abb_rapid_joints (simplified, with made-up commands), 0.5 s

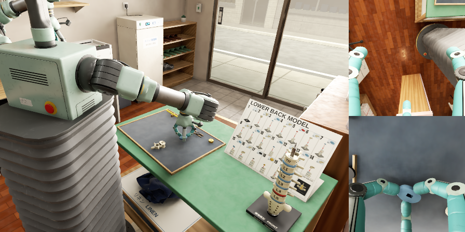R joints 50 56 -72 94 93 -90 -73, 454 -363 30, 0 0 -100, -73 69 0, 27, tips 0 -22 131, 19 10 133, -19 10 133. L joints 113 61 -75 123 -119 146 -79, 344 294 454, 0 0 -100, 0 -100 0, 142, tips 0 82 147, 71 -41 147, -71 -41 147. Torso joints 444. Base. Camera -592 -663 778, 82 28 -49, 34 -94 3
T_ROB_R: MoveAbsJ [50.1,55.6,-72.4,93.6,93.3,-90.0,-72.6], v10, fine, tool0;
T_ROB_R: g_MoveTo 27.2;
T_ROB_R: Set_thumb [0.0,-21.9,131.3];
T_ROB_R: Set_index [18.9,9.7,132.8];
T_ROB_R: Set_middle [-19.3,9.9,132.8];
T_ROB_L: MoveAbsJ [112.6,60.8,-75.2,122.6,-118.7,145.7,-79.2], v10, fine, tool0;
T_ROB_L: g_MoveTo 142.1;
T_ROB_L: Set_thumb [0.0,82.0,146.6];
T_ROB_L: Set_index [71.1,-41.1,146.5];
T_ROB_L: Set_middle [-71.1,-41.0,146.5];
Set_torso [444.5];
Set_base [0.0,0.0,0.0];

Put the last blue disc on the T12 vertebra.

T_ROB_R: MoveAbsJ [57.5,72.9,-72.4,112.3,105.9,-97.0,-30.5], v300, fine, tool0;
T_ROB_R: g_MoveTo 12.4;
T_ROB_R: Set_thumb [0.0,-17.8,129.4];
T_ROB_R: Set_index [8.8,5.4,126.9];
T_ROB_R: Set_middle [-9.0,5.6,126.9];
